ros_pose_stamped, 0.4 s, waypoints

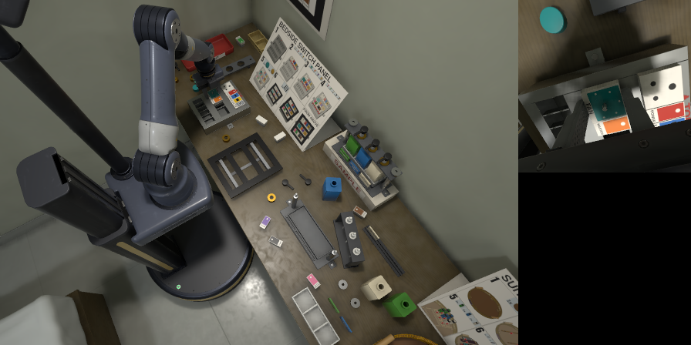R 369 328 66, 0 0 -100, 100 0 0, 44. Base. Camera 128 -507 1122, 19 37 -91, 86 -51 -3
pose: {position: {x: 0.3686, y: 0.3282, z: 0.0659}, orientation: {x: 0.707, y: 0.707, z: -0.001, w: 0.000}}
gripper: {position: 0.0438}
base: {forward: 0.0000, left: 0.0000, turn_left: 0.000}

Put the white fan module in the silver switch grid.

pose: {position: {x: 0.3687, y: 0.3281, z: 0.0643}, orientation: {x: 0.707, y: 0.707, z: -0.001, w: 0.000}}
gripper: {position: 0.0338}
base: {forward: 0.0000, left: -0.0001, turn_left: 0.000}
